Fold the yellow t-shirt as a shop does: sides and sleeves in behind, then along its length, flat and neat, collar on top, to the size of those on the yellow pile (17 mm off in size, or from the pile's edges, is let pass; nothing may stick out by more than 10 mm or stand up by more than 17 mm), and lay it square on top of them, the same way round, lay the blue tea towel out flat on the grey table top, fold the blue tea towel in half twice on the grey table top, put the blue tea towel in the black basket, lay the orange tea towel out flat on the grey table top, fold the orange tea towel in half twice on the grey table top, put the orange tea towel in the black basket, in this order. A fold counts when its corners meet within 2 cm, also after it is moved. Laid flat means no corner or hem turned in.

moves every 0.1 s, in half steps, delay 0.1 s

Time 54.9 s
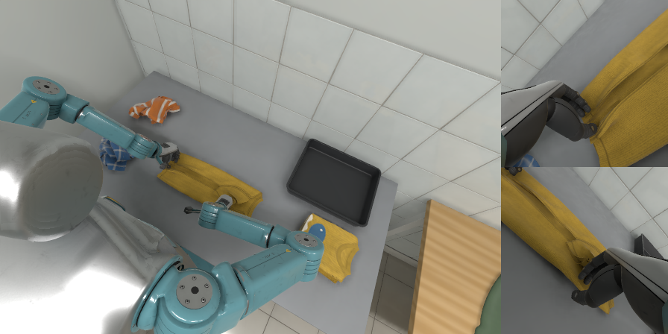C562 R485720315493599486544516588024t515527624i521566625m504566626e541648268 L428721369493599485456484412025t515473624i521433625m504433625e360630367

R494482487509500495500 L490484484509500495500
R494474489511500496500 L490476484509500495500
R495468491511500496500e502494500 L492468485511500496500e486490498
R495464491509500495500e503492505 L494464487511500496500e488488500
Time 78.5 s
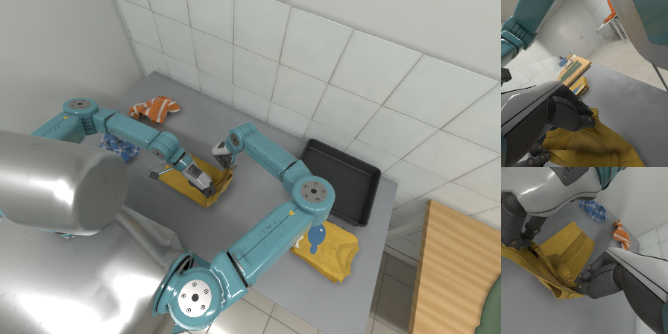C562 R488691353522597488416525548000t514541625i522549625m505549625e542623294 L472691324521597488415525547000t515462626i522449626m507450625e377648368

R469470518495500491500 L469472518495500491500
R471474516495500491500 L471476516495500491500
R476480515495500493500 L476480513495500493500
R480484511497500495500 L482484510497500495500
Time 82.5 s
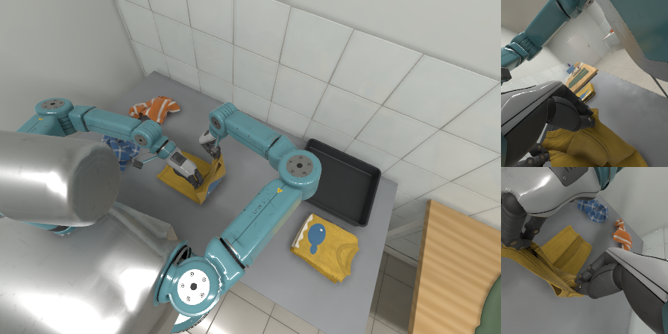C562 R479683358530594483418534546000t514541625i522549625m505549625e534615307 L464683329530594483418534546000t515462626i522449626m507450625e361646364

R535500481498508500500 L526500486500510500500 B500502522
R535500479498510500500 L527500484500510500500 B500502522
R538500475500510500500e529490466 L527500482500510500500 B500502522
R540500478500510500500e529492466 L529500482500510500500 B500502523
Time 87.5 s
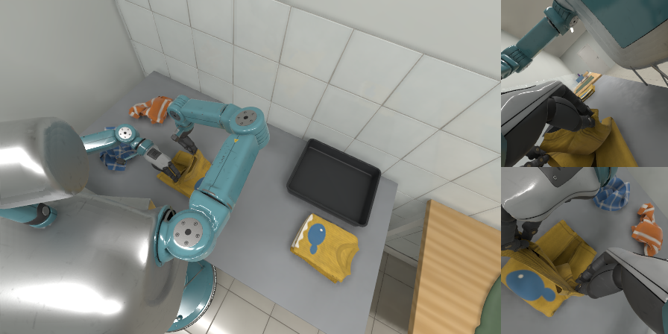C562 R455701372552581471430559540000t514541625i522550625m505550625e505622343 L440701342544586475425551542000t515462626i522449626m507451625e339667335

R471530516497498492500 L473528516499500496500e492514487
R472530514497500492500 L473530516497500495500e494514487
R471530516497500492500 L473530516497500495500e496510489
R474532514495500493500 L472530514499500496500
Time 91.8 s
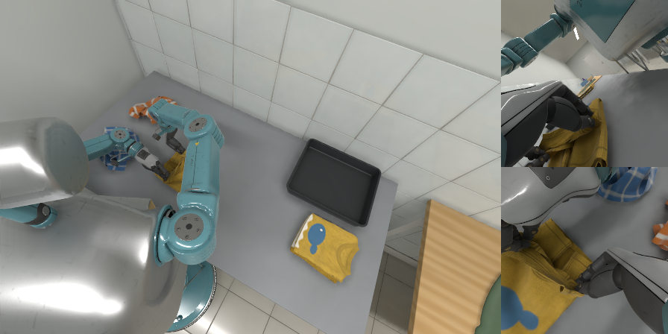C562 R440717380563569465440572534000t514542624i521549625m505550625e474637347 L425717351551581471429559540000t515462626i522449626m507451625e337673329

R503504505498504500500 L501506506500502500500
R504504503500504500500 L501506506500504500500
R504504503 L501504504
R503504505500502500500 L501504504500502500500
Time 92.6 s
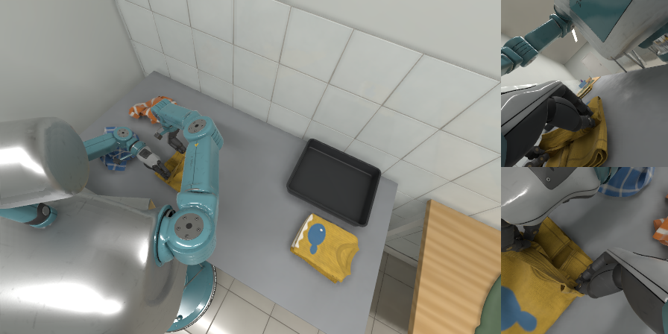C562 R441718381562569463441572535000t514542624i521549625m505550625e473639347 L425719352550581470431559542000t515462626i522449626m507451625e341673331

hold
R500498500501502504500t506538479i496475486 L500500500502502502500t505458477
R498498500505502509500t504527487i498486493m499495496 L500500500503502505500t503469485i498517491m498506496
R500498502508500513500t502502497i500503498m499508499 L500498500506500511500t501493495i499498498m498492499
R500496502512500518500t501485501i500512500m499517501 L498498502508500515500t500510499i500486500m498483501
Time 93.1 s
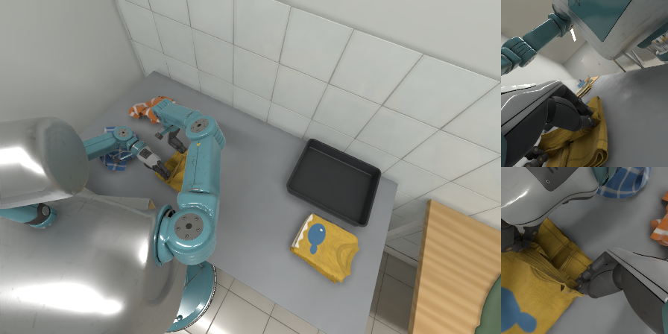C562 R441718382559572463439570537000t514542624i522549625m505550625e476638347 L425719352549582470430557543000t515462626i521449626m506450625e341673331

R498496502513500522500t502482500i500519501m500516501e553482500 L498496502510500518500t501514499i501481500m499484501
R498496502515500524500t502482500i499518500m500513501 L498496502512500518500t501517500i501484499m500486501
R498496502515502524500t500492500i499509500m500505500 L498496502513500520500t500508500i500494499m500495500
R496496501515502524500t500499500m500501500 L498498502513500520500t500502500
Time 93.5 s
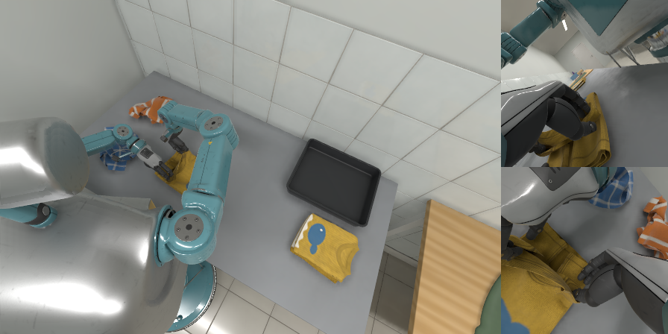C562 R440718382550581470430558542020t515529625i521564626m504565625e487635347 L425718353540589476424547546021t515470624i521434626m504435625e339669333

R496496501515500524500i500498500 L497498504511500520500i500502501e493472517
R496498501514500526500 L495498503511500520500
R498500502514500526500 L495498503513500522500
R498500502514500526500 L495500503513500522500
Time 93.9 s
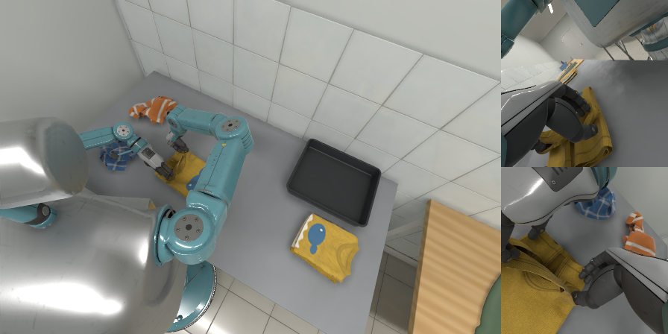C562 R439717383534592479422540548028t515525624i521568625m504568625e498635345 L423718354526595484419530550029t515475624i521431625m504432625e337664337

R496500501516500527500 L495498503513500522500
R493500503516500527500 L495498505515500522500
R493502503516500527500 L493498507515500522500
R493502503516500527500 L491500507513500522500
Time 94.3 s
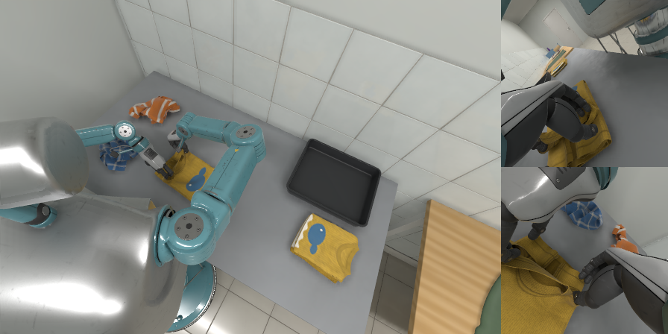C562 R437718384513599492416515552027t515526624i521567625m504568625e507638341 L422718355508600495415509552028t515475624i521432626m504432625e338659340

R493502503516500527500e529516480 L491500505513500522500
R492502503515500524500 L491500507513500522500
R489502504510500518500 L489500508510502516500
R485502508505500509500 L484500510505500509500
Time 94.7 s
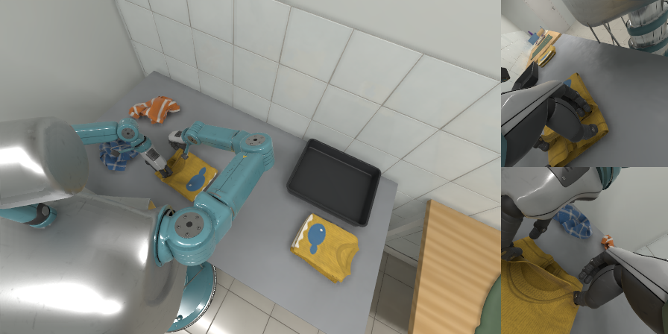C562 R435718385496600502415495552027t515526624i521567625m504568625e514641336 L419718356493600504415492552028t515475624i521432626m504432625e340654343

R480502511503500505500 L480500513501500504500
R476502513 L476502515501500504500
R476502515502500502500 L476502515
R474502514502500502500 L476502515502500502500
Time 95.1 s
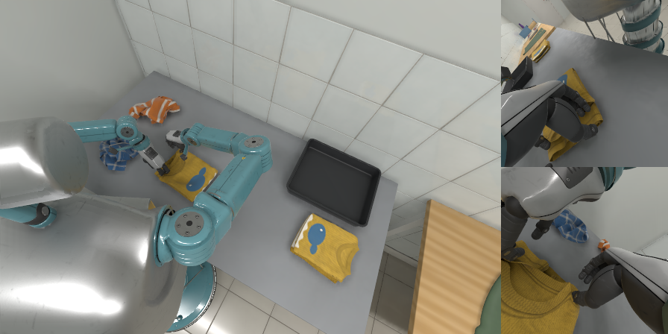C562 R431718387489599506415487552027t515526624i521567625m504568625e511643337 L415718359487599508416485552028t515475624i521432626m504432625e339652344

R476502515502500502500 L476502515502500502500
R478502513501500504500 L478502513501500504500
R482500512503500505500 L482502512501500504500e493490503
R488500510 L487500508502500502500
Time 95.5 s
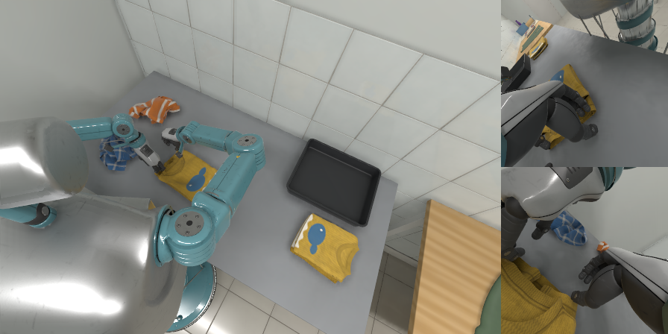C562 R425719390486599507416485551027t515526624i521567625m504568625e507645339 L410719363484598509416482551028t515475624i521432626m504432625e337651343

R493500507 L491498507502498500500
R497496506 L493498503500496498500
R501490504498500498500 L496492501499492496500
R501484504497500495500 L496484501497490495500
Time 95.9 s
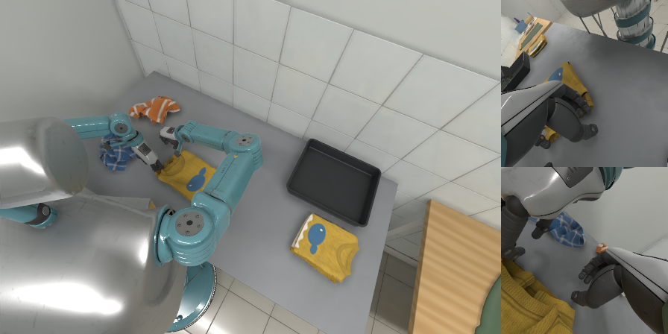C562 R423719392485599508416483551027t515526624i521567625m504568625e505646340 L407718364483598510416481550028t515475624i521432626m504432625e335650343

R501476504 L496478501497490495500
R501470504499500496500 L496472499497490493500
R503464507497500495500 L496468497497490493500
R503462505497500495500 L496464497497492493500
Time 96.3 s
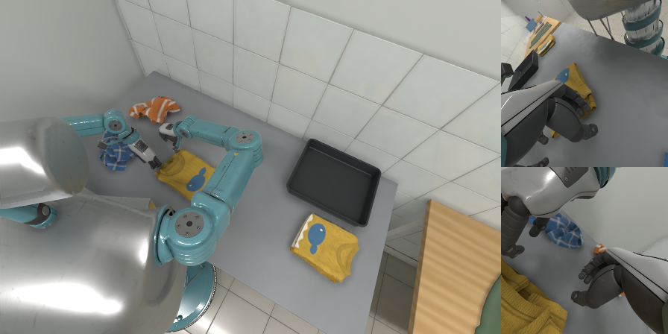C562 R424714393488599507415486551027t515526624i521567625m504568625e505642340 L407714364487599506411485544028t515475624i521432626m504432625e331649342

R503460507499500496500e503468507 L496464497497492493500
R503462507499500496500 L498466498497492495500
R501470504 L498474500499492496500
R502482502498500500500 L498482500498496498500
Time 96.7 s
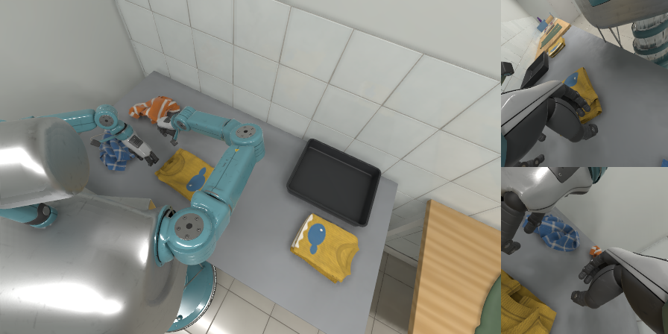C562 R425705394491599505415490552027t515526624i521567625m504568625e506636342 L406706363491600504408490538028t515475624i521432626m504432625e327647342

R502492500498500500500
hold
hold
L500500498
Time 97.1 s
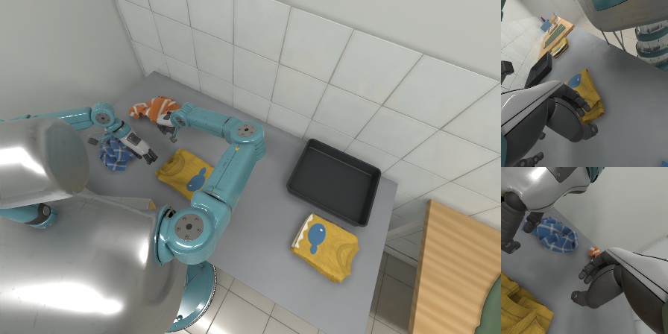C562 R425703394492600504415491552027t515526624i521567625m504568625e506635342 L406704363492600503407491537028t515475624i521432626m504432625e326646341

hold
R505500497 L505500497
R511500492500500498500 L511500492500502498500
R523504483499500496500 L523502483499504496500
R532508474 L532506478499506496500e517504507
R537512471497500495500 L536510477499508496500e523506507
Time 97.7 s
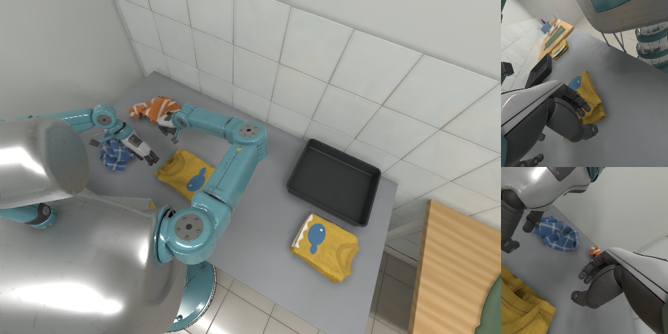C562 R427703392493600504415492552027t515526624i521567625m504568625e508634341 L408704361493600503408493538028t515475624i521432626m504432625e327647342

R539516471497500495500 L536512477499508496500e524510504
R534518475497500493500 L532518478497508495500e522516501
R528522476497500493500 L529520480497510493500
R525526479497500495500 L525522481497510493500
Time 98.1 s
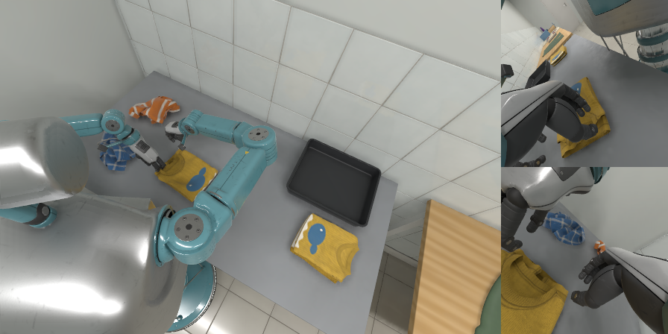C562 R435706386497600502415496552027t515526624i521567625m504568625e515634338 L416707356497600501410496544028t515475624i521432626m504432625e332649343

R522528485497500495500 L522522485499508496500
R518530487 L520528485498506498500
R514534488500502498500 L518534487500506498500
R512540490 L514538490500506500500
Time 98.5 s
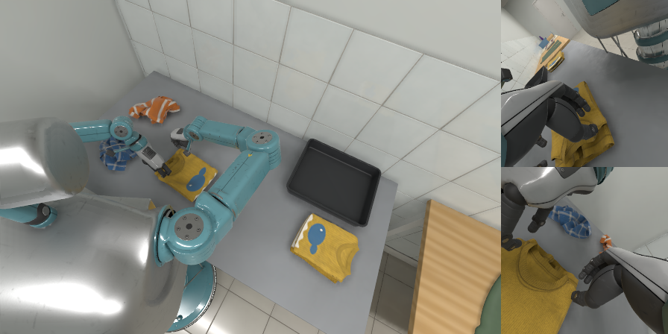C562 R440712383500600500415500552027t515526624i521567625m504568625e517636336 L421712353500600500413500549028t515475624i521432626m504432625e336653342

R511540494500502500500 L511540494500506500500
R508532497e496510499 L507532497500504500500
R504520499 L505520497
R500508500 Li500502499
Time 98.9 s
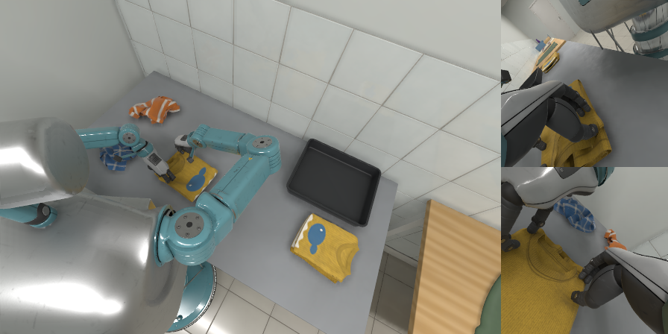C562 R443720381500600500415500553027t515526624i521567625m504568625e518640334 L424720351500600499415500553028t515475624i521432626m504432625e340658341

L500502500t500496500i500505499m500501500
Lt500491498i499507498m500503499
Lt501489497i499508498m500504499
Lt500493498i500505499
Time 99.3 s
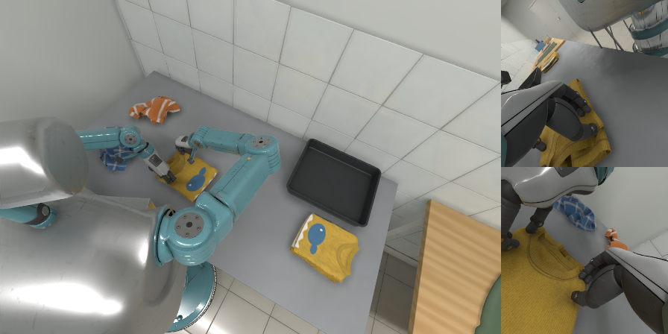C562 R443721381500600500415500553027t515526624i521567625m504568625e517640335 L424721351500600500415500553022t515471624i521436625m504433625e341658341

Rt499500500 Lt500499500i500501500
Lt499503501i500498501
Lt500504502m500500501
Lt500504501i500498501
Lt500503501
Rt500503500i500498500m500497500 Lt500497500i500502500m500502500
R502502498t500505500i500496500m500495500 L502500498t501485496i500510497m500506498
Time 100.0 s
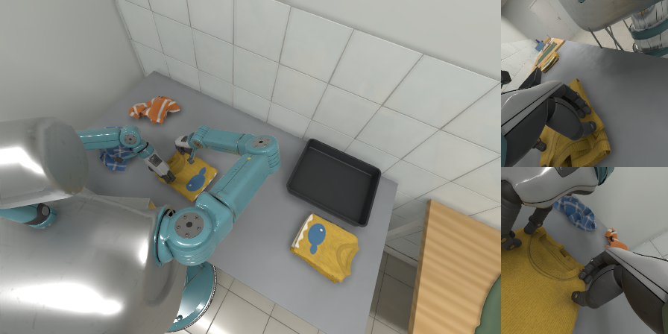C562 R443721381500600500415500553027t515526624i521567625m504568625e517640335 L424721351500600500415500553017t516469623i521439624m504435625e341658341

R505502497m500495500 L505500497t503472489i499518493m500510496
R507500497t500505500i500496500m500495500 L507500497t504469485i499521491m500512495
R507500497t500504500i500496500m500495500 L507500497t503477488
R507500497t500504500i500496500m500495500 L507500497i500517492
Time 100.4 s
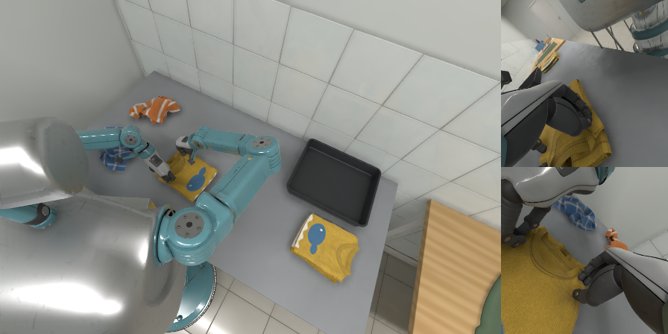C562 R443721381500600500415500553018t515530624i521564625m504563625e518640334 L425721350500600500415500553000t515454619i520446622m504445622e341658341

R507500497t500504500i500496500m500495500 L507500497t504480490i499518492m501504499
R505500497t500505500i500495500m500495500 L505500497t500511506i501496503m500495505
R502500498t500505500i500495500m500494500 Lt501507505i502498502m500497504
Rt500505500i500495500m500494500 Lt500505504i500501501m500499503
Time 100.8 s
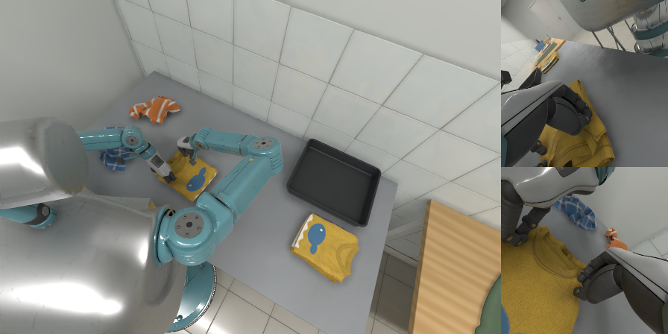C562 R445721380500600500415500553010t515534625i521560625m504558626e519640333 L426721350500600500415500553000t515452619i521446623m504447621e342658341

Rt500505500i500494500m500494500 Lt500499502i500504501m500503501
Rt499506499i500494499m500493499 Lt500497501m500504500
Rt499508499i500493499 Lt500496500i500505500m500505500
Rt499505499i500492498 Lt500495500i500507498m500505500
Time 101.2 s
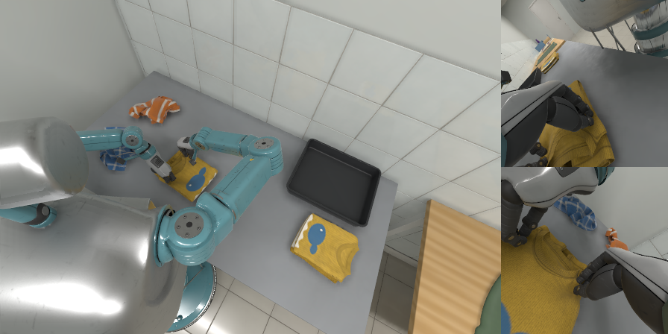C562 R445721380500600500415500553001t516537625i521555626m504552627e519640333 L426721350500600500415500553000t515458625i521446626m504447625e342658341

Rt500504498 Lm500505500
R502498498t501515495i499491497m501493497 L502498498t501491496i499508497m500503498
R505494497t503530488i498483492m501489494 L505494497t503474489i497518492m501509495
R507488495t505542479i497475487m502485491 L509486495t505461480i496526486m501513492
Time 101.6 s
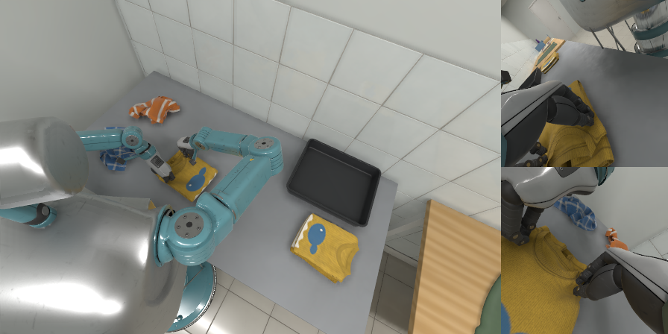C562 R445721380500600500415500553001t515535626i521552626m504550627e519640333 L426721350500600500415500553000t514458626i522449626m504450626e342658341

R511482494t505543477i497474486m502484491 L511482494t506460478i495528484m501514492
R513478494 L511480494i495526485
R511478492 L511478494t507463479
R513478494 L513478494500502500500
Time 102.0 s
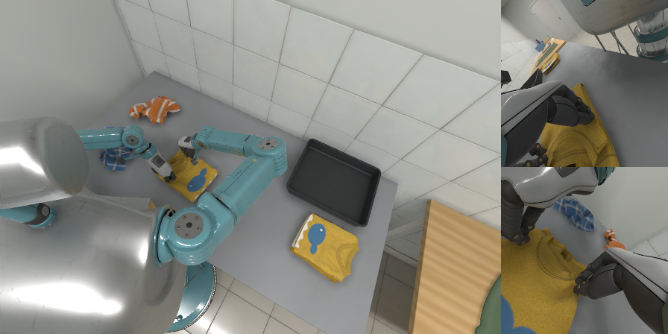C562 R447717378500600500415500553000t516538625i522552626m503546625e522638332 L428717348500600500415500553000t513452624i522452625m504451625e343657342

R511480492 L513480492
R511482494 L511484492t502505501i499497501m501499500
R507486495i497473486 L507488495
R504492499 L504492499
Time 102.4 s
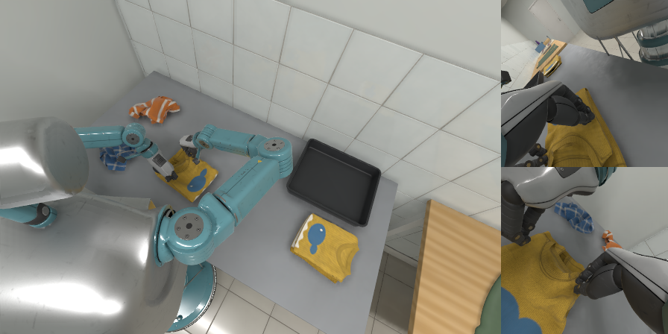C562 R449714377500600500415500553000t516538625i521552626m503546625e525635330 L430714347500600500416500553000t513451624i522453625m503451625e344655343

Lt502497498i500502499
Rt504542477 Li500503499
Lm499501500
Lt501499499i500501499m499500500
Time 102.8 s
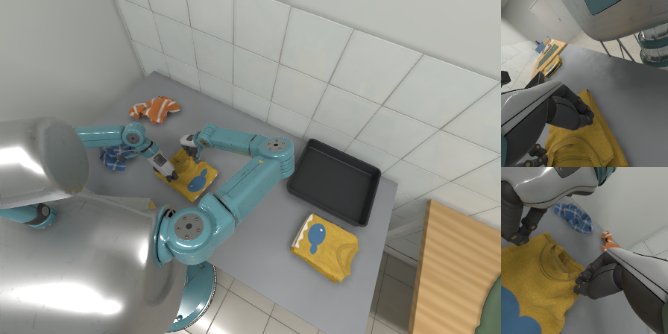C562 R450712377500600500415500553000t516538625i521552626m503546625e526635329 L431712347500600500416500553000t514456624i522449626m504450625e345655343

hold
Ri497473485
Lt501498499i500501500
hold
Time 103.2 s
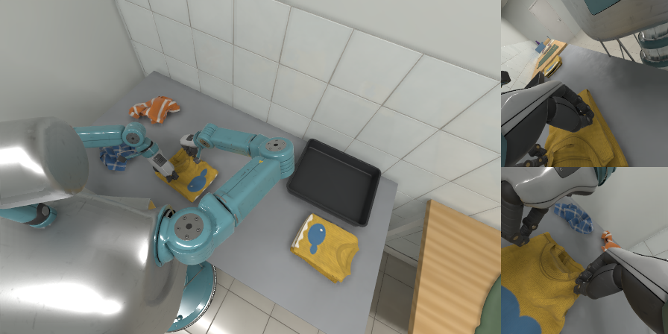C562 R450712377500600500415500553000t516538625i521552626m503546625e526635329 L431712347500600500415500553000t513456623i522450625m503450625e345655343

Li500501500
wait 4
L498500502
L495500505t500502500i500497501m500497501
L492500513t500512501i502489502m499489501
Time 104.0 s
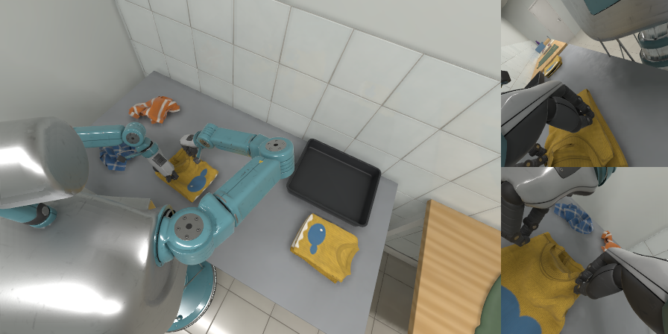C562 R450712377500600500415500553000t516538625i521552626m503546625e526635329 L431712347500600500415500553000t513456623i523450625m503450625e344655343

L489502519t500519501i501482501m499484501
L487504520t501518500i500483500m501486499
L489506519t501511500i499489499m501490500
L489508517t501504500i498496499
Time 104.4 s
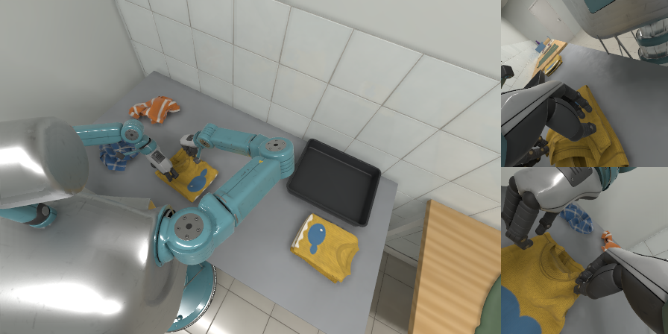C562 R450712377500600500415500553000t516538625i521552626m503546625e526635329 L428713351500600500415500553025t514474624i523432627m503434626e344655343

L492510515502500500500m500498500
L492514513
L494520513
L497524510t501499501i499501500m501500500
